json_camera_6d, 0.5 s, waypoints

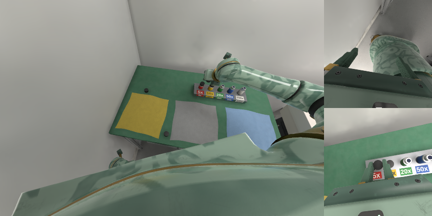R 273 -167 621, 8 -11 99, 99 13 -7, 26. L -204 380 695, 0 48 88, 97 -21 12, 110. Base. Camera 1352, 0 -48 -88
{"right": {"position": [0.273, -0.167, 0.621], "rotation": [0.118, -0.985, -0.124, 0.989, 0.128, -0.070], "gripper": 0.026}, "left": {"position": [-0.204, 0.380, 0.695], "rotation": [-0.240, -0.851, 0.467, 0.971, -0.208, 0.120], "gripper": 0.110}, "base": [0.000, 0.000, 0.000]}

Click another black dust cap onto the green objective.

{"right": {"position": [0.361, -0.150, 0.618], "rotation": [0.248, -0.959, -0.140, 0.953, 0.267, -0.144], "gripper": 0.000}, "left": {"position": [-0.204, 0.381, 0.694], "rotation": [-0.242, -0.852, 0.465, 0.970, -0.212, 0.116], "gripper": 0.110}, "base": [0.000, 0.000, -0.001]}
